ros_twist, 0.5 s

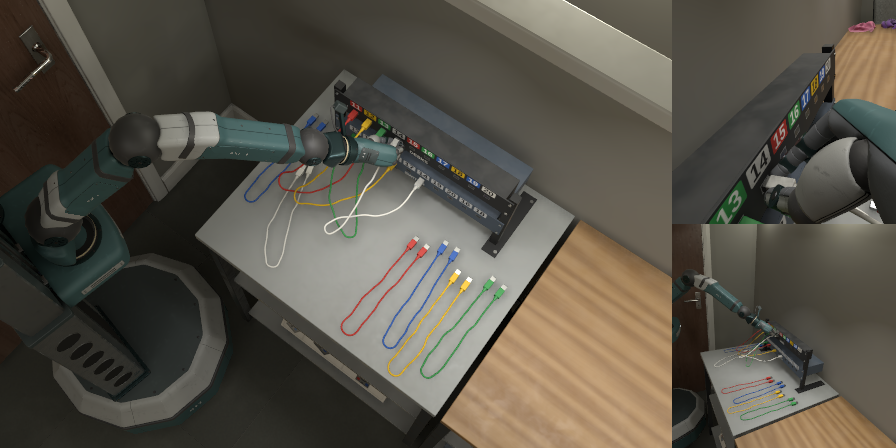R 737 -334 1012, 72 21 -66, 28 -96 -1, 0, tips 12 38 123, 15 60 126, 6 45 63. Base. Camera 112 -865 2480, 25 30 -92, 75 -67 -1

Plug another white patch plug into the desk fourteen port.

twist: {linear: {x: -0.020, y: -0.015, z: -0.001}, angular: {x: -0.02, y: 0.00, z: -0.02}}
gripper: {position: 0.000}
thumb: {thumb_x: 0.000, thumb_y: 0.000, thumb_z: 0.000}
index: {index_x: 0.000, index_y: 0.000, index_z: 0.000}
middle: {middle_x: 0.000, middle_y: 0.000, middle_z: 0.000}
cmd_vel: {linear: {x: 0.001, y: 0.000}, angular: {z: 0.006}}
